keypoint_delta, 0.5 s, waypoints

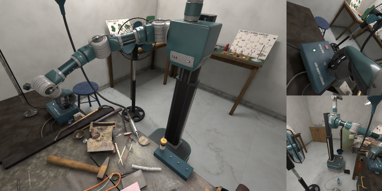R -417 534 627, -1 100 1, 7 -1 100, 30, tips 17 25 124, 22 69 125, 4 70 125, -13 65 122, -27 66 109. Base. Camera 1371, 3 58 82, 100 -5 0

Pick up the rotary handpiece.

R500424500499499486500499514t498492500i499507500m500506500r500512500l500512500 B500500500
